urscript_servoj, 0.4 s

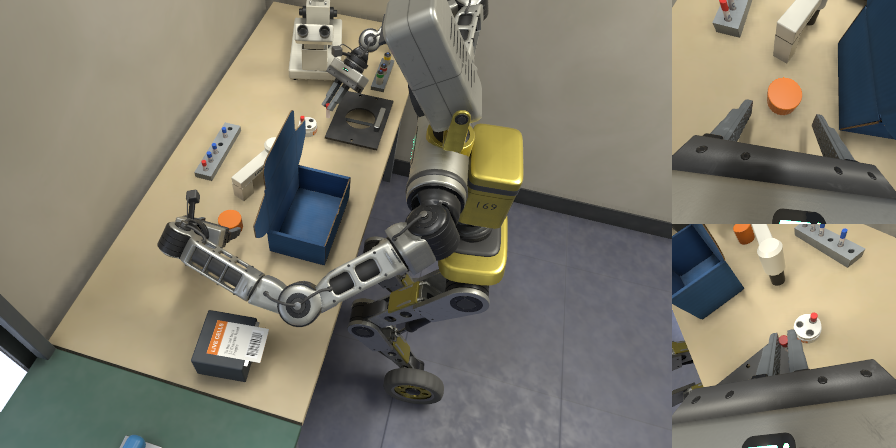R joints 39 106 -54 126 -47 36 -58, 362 -290 102, 42 61 -67, 83 -56 0, 12. L joints 63 35 -47 63 -78 91 -75, 542 169 70, -9 -70 -71, -99 12 0, 84. Torso joints 319. Base. Camera 145 850 1112, 9 -58 -81, -98 -20 3
servoj([0.6794, 1.8476, -0.9374, 2.2069, -0.8123, 0.6212, -1.0099]) # right
rq_move(227) # right
servoj([1.1028, 0.6049, -0.8288, 1.0951, -1.3564, 1.5960, -1.3099]) # left
rq_move(60) # left
set_torso([0.319])
set_base([0.000, 0.000, 0.0000])

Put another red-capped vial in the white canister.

servoj([0.6041, 1.6400, -0.7543, 2.1256, -1.0661, 0.7047, -0.7453]) # right
rq_move(234) # right
